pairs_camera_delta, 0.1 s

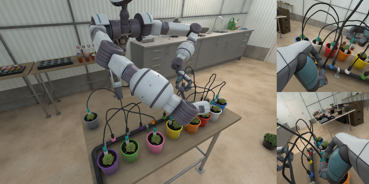R 313 81 722, 5 9 99, 100 0 -5, 0, tips 25 43 134, 27 72 135, 9 56 78. L 326 -5 954, -38 92 -9, -82 -29 49, 0, tips 25 -44 133, 28 -72 136, 9 -56 79. Base. Camera 637, -3 -84 -54

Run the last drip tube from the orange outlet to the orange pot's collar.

R: position x=+0 y=+6 z=+4 rotation rx=-0.1 ry=+0.0 rz=+0.0 grip=+1 thumb thumb_x=+3 thumb_y=+14 thumb_z=-7 index index_x=+2 index_y=-12 index_z=-6 middle middle_x=+0 middle_y=+0 middle_z=+0 | L: position x=+1 y=-1 z=-5 rotation rx=-0.2 ry=-0.4 rz=+0.2 grip=+1 thumb thumb_x=+3 thumb_y=-12 thumb_z=-6 index index_x=+1 index_y=+13 index_z=-8 middle middle_x=+0 middle_y=+0 middle_z=-1 | base forward=+0 left=+0 turn_left=+0.0
